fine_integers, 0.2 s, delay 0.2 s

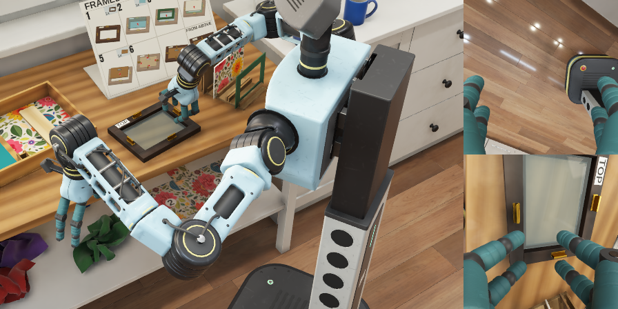R 467 -102 99, 32 -10 -94, 90 -28 33, 32, tips 19 -24 131, 19 24 131, -19 24 131, -19 -24 131. L 350 469 269, 0 0 -100, 0 -100 0, 112, tips 19 66 131, 19 -66 131, -19 -66 131, -19 66 131. Base. Camera -332 1241 1371, 31 -67 -68, -89 -45 3
46653,-10194,9871,22980,16910,2921,3161,1857,-2386,13109,1857,2395,13075,-1857,2354,13131,-1857,-2401,13065,35035,46940,26935,31389,-3,-37,11170,1857,6606,13107,1857,-6612,13103,-1857,-6612,13102,-1857,6606,13105,0,0,0

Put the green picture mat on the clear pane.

41582,-20019,13423,23280,18564,1618,3215,1857,-2395,13111,1857,2471,13146,-1857,2383,13137,-1857,-2472,13140,35033,46963,26927,31407,-3,-19,11170,1857,6605,13106,1857,-6612,13103,-1857,-6612,13102,-1857,6607,13105,-8,19,5
